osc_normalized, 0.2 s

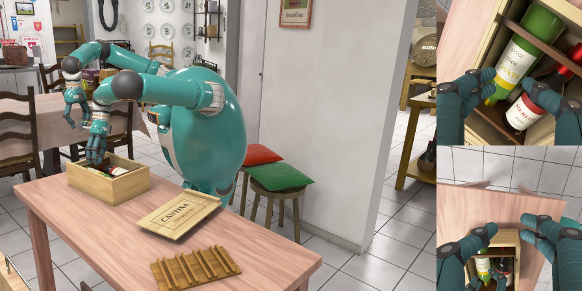R 459 -123 1039, -1 -1 -100, -86 -51 1, 28, tips 0 -23 146, 12 22 146, -12 22 147. L 426 97 951, 21 27 -94, -52 -78 -34, 32, tips 0 25 145, 12 -24 147, -12 -24 147. Base. Camera 576 1388 1441, -43 -84 -33, -90 44 3

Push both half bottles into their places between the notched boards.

[0.000, 0.000, 0.000, 0.000, 0.000, 0.000, 0.55, 0.000, 0.000, 0.000, 0.000, 0.000, 0.000, 0.000, 0.000, 0.000, 0.026, -0.040, -0.019, -0.021, 0.043, -0.218, 0.49, 0.000, 0.000, 0.000, 0.000, 0.000, 0.000, 0.000, 0.000, 0.000, 0.000, 0.000, 0.000]
